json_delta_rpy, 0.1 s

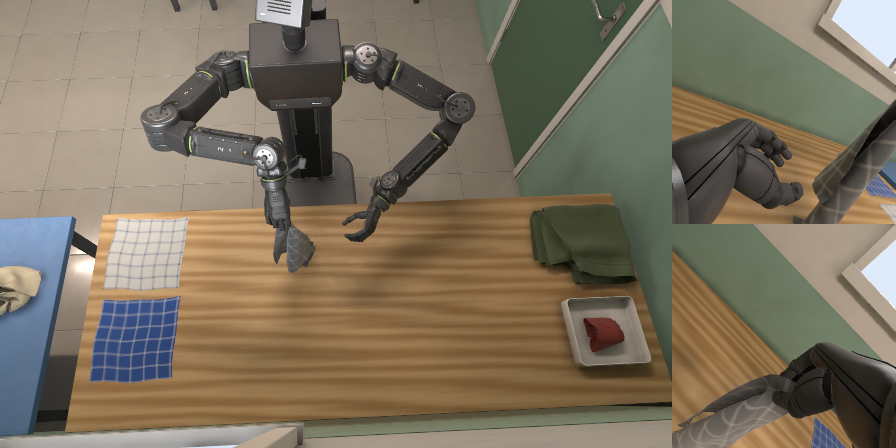R 553 -51 1148, 9 1 -100, 99 6 9, 0, tips 13 37 103, 18 48 105, 3 47 104, -10 42 102, -23 44 92. L 522 120 977, 12 -92 -36, -99 -13 -2, 28, tips 12 -19 105, 18 -60 105, 3 -60 106, -11 -61 102, -23 -62 92. Base. Camera 1011 50 2217, -38 3 -92, 7 100 0

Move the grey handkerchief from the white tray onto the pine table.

{"left": {"position": {"x": -3.4, "y": -7.4, "z": -6.9}, "rotation": {"roll": -0.8, "pitch": 0.0, "yaw": 4.4}, "grip": 0.37, "index": {"index_x": 0.1, "index_y": -1.5, "index_z": 0.0}, "ring": {"ring_x": 0.0, "ring_y": -1.6, "ring_z": 0.1}}}
